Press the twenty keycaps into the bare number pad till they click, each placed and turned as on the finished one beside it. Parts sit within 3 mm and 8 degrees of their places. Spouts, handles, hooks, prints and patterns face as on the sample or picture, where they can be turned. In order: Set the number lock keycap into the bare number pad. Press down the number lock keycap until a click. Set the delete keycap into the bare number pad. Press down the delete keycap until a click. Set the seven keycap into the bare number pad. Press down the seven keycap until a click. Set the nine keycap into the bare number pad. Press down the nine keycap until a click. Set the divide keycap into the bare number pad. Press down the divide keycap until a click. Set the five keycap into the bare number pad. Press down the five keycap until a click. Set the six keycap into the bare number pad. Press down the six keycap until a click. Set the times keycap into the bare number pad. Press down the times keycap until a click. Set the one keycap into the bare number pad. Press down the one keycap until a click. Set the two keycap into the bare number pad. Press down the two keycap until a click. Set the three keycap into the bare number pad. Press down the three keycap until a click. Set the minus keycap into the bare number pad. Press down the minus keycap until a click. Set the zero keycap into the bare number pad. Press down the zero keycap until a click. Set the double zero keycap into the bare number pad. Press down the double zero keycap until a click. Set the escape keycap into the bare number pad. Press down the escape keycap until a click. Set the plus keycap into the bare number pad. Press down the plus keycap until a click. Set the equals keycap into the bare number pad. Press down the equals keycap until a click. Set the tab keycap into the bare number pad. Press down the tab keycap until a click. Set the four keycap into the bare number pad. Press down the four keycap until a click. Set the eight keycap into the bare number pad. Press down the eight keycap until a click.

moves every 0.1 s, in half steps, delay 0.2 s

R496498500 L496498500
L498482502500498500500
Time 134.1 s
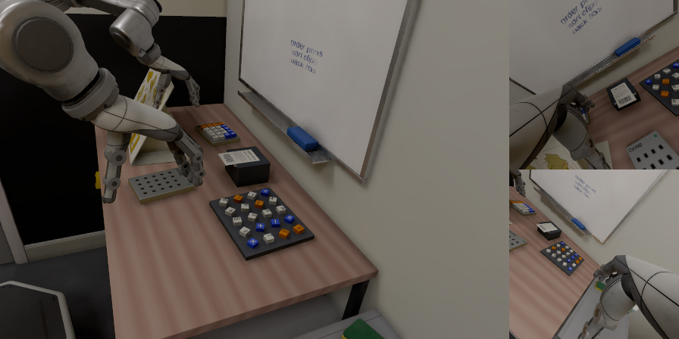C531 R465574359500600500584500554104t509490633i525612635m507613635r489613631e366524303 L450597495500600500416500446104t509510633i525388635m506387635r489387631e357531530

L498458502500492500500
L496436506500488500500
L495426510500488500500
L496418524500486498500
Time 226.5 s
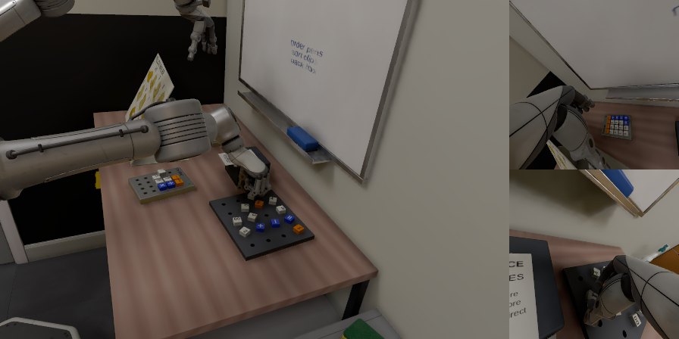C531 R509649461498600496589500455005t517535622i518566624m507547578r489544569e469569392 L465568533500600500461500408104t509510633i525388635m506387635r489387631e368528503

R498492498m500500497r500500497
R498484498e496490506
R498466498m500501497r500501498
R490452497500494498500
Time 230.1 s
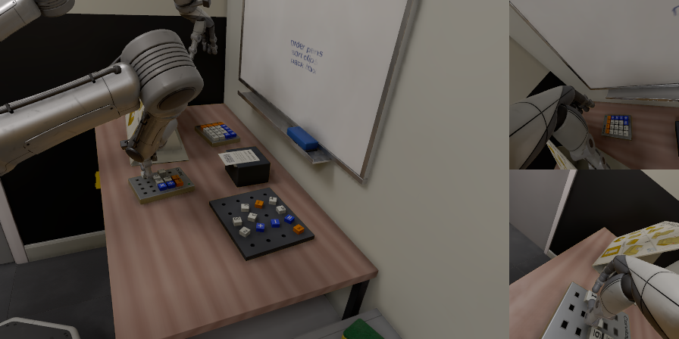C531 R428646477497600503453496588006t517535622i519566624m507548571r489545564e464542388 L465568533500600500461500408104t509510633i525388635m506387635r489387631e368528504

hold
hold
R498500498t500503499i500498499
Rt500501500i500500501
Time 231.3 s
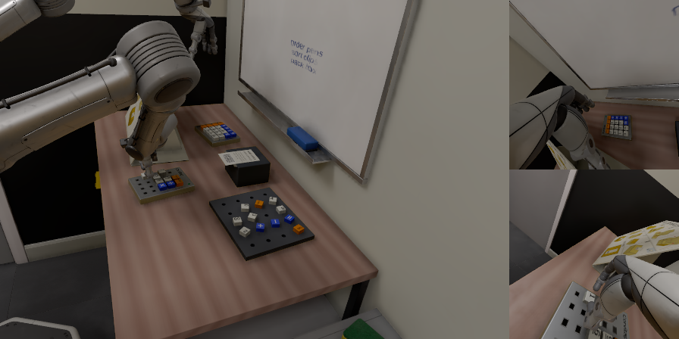C531 R429645476499600500453499588012t516530623i518571624m507547576r490544568e462540389 L465568533500600500461500408104t509510633i525388635m506387635r489387631e368528504

R509510491489502491500m500500502e424460559
R504518494e482504525
R500526494498500498500e518530505
R500530494e528538500
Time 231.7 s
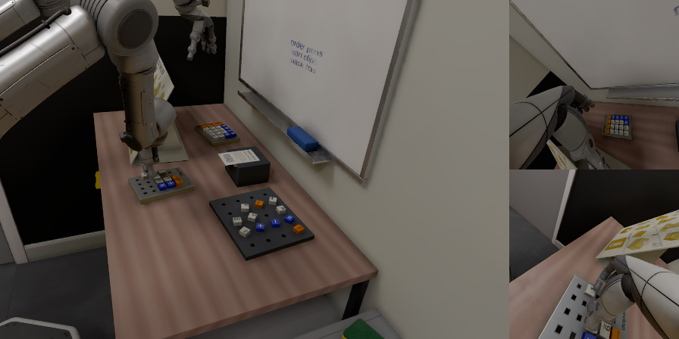C531 R431646474505599490454511588013t516530623i518572624m507547580r490544571e444524402 L465567533500600500461500408104t509510633i525388635m506387635r489387631e368528504

R498528494e520532501
Ri498506505
Ri498508507
Ri498510507
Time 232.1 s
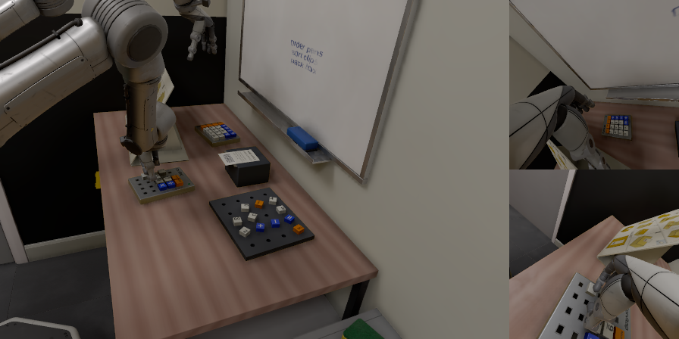C531 R431648475505599491454511588010t516530622i519565619m507547580r489544571e448528401 L465567532500600500461500408104t509510633i525388635m506387635r489387631e368528504

R501516492i497511508
R503498490i497513508
R511478485498504498500i497514508
R536470470500516498500i497513507
R562472450502530500500
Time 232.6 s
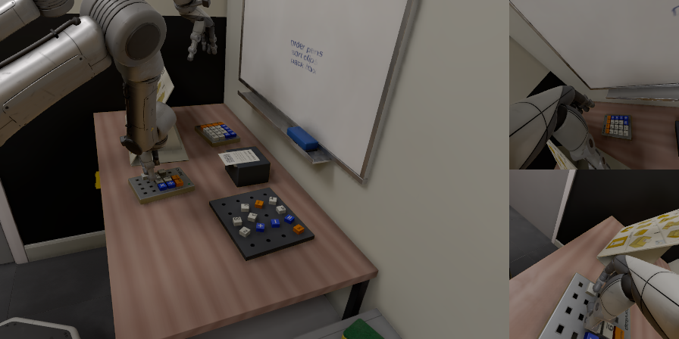C531 R431647474505599490453511588011t516530623i518567622m507547580r489544571e446527402 L465568532500600500461500408104t509510633i525388635m506387635r489387631e368528503

R585478430504540500500i501495497
R598484421504546500500i502492496
R602488421504548498500i501493496
R597490425504546498500
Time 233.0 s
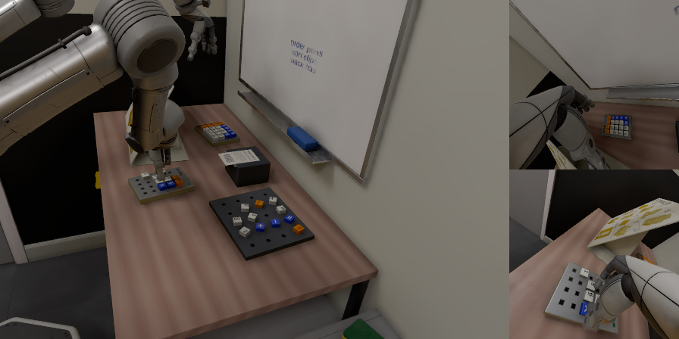C531 R443641466503600491471510595017t516530622i516578628m507547580r489544571e461530381 L465568533500600500461500408104t509510633i525388635m506387635r489387631e368528503

R599494425506546498500
R600496423504548496500e521536397
R602498423504548496500e510528410
R599500425504546496500e504524420
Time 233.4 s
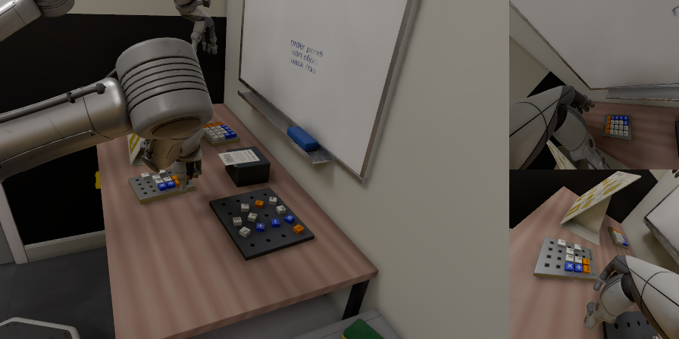C531 R465639450501600494505506600013t516530622i518572624m507547580r489544571e472540353 L465567533500600500461500408104t509510633i525388635m506387635r489387631e368528504

R599502425504546496500e501526428
R597502427502546496500e498524438
R589506432502544496500e499526454
R574510443502538496500e500524468
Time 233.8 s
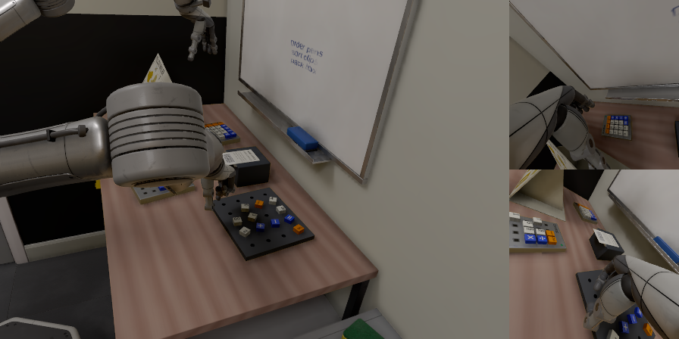C531 R487640433501600497539503592013t516530622i518572624m507547580r489544571e474545334 L465568532500600500461500408104t509510633i525388635m506387635r489387631e368528504

R553510462500526496500
R530510478500514496500
R511504491
hold
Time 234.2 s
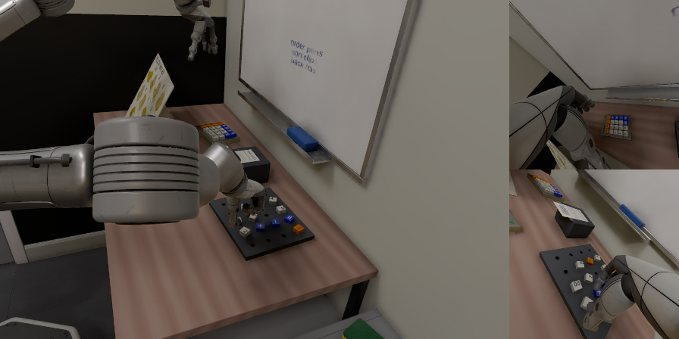C531 R503642421502600498562500578013t516530622i518572624m507547580r489544571e473549324 L465567532500600500461500408104t509510633i525388635m506387635r489387631e368528504

hold
hold
hold
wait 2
R498498502
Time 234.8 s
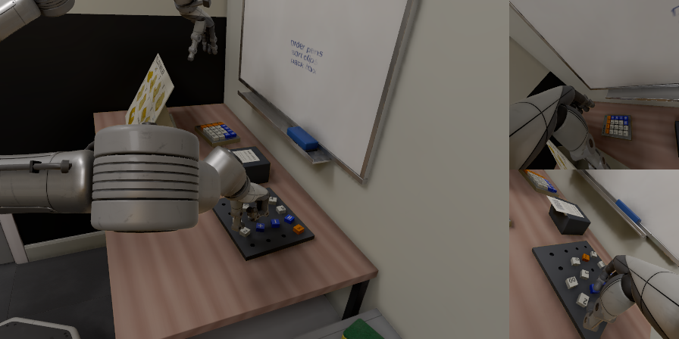C531 R505642420504600498564499577013t516530622i518572624m507547580r489544571e473550323 L465568532500600500461500408104t509510633i525388635m506387635r489387631e368528504

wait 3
R494518504498502500500
R494538506t500502500i500498500
R496536504500502500500t501505500i501494500
R498520502t501505500
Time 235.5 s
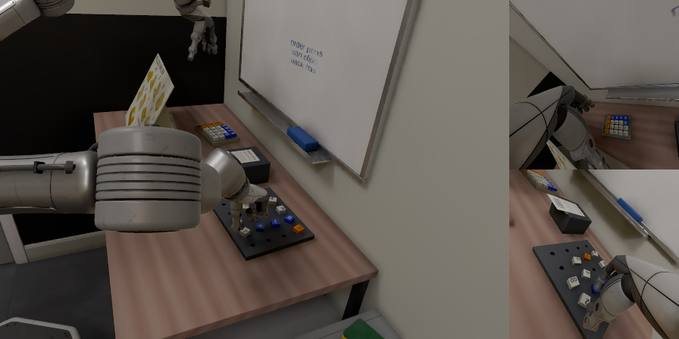C531 R505645421504600497564500577013t516530622i518572624m507547580r489544571e474551324 L465567532500600500461500408104t509510633i525388635m506387635r489387631e368528504

R498506500t501505500i501494500
R496500500t501505500i501494500
Rt500502499i500498498
Rt500504498i500496497m500500497r500500498
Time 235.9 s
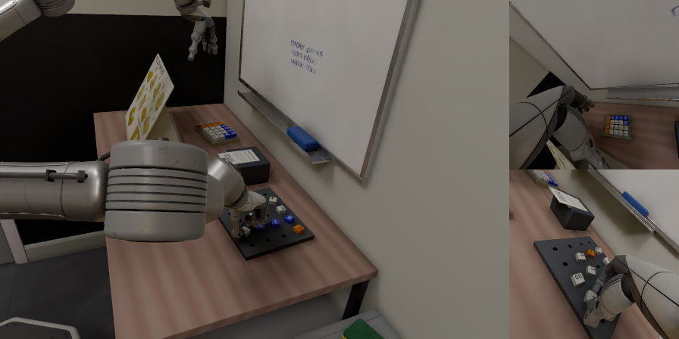C531 R505649421503600497565500576006t517535623i519567625m507547580r489544571e475555326 L465567532500600500461500408104t509510633i525388635m506387635r489387631e368528504

Rr500500497
Rt500505499i500496499m500500496r500500497
Ri501496499m500500497r500500497
R498500500m500500497r500500497e502516496
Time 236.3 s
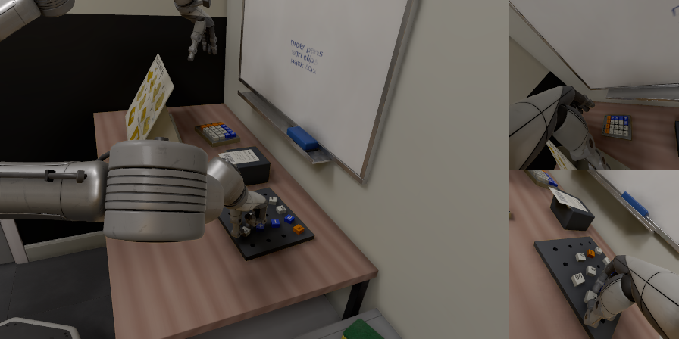C531 R504649421503600497565500576005t517535622i518566623m507547578r490544568e475555325 L465568532500600500461500408104t509510633i525388635m506387635r489387631e368528504

Rm500500497e505538490
Rm500500497r500501498e505548482
Re505554484
Re503554484
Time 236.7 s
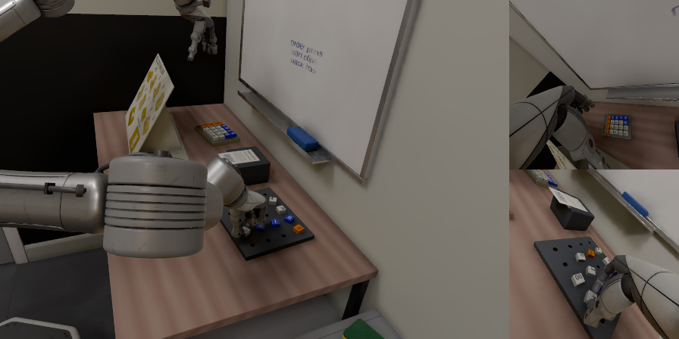C531 R505649421503600497565500576005t517535622i519566624m507547573r490544565e475559324 L465567532500600500461500408104t509510633i525388635m506387635r489387631e368528503

Re501556484
R498498500e501550490
R498492500e500532494
R498482500e500506498
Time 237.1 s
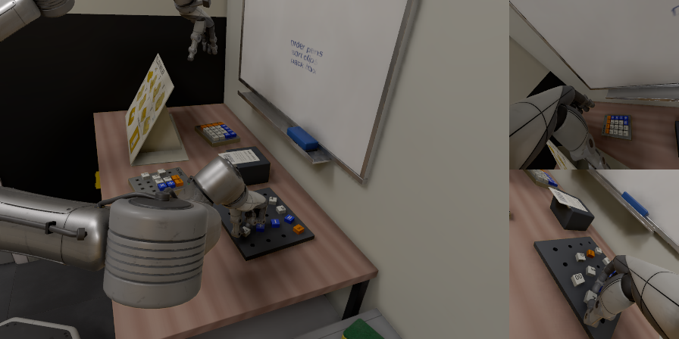C531 R505649421503600497565500576005t517535622i519566624m507547572r490545564e475569319 L465568532500600500461500408104t509510633i525388635m506387635r489387631e368528503

R496466500
R490452505500492500500
R466446522500468500500
R441450540500440500500
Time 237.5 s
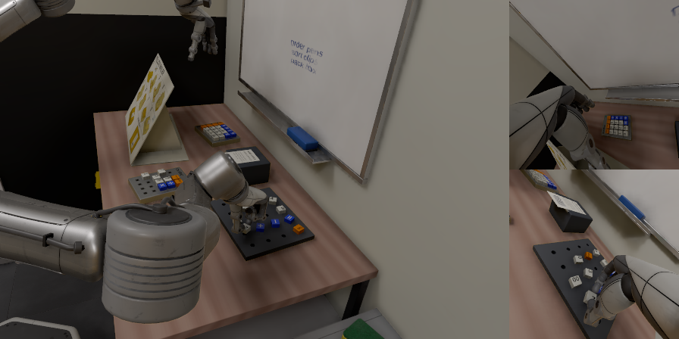C531 R504645421503600497565500576005t517535623i519566624m507547572r490545564e475571317 L465568532500600500461500408104t509510633i525388635m506387635r489387631e368528503

R422462553500418502500
R412474560502406502500
R407484564502402502500
R409490564502402504500
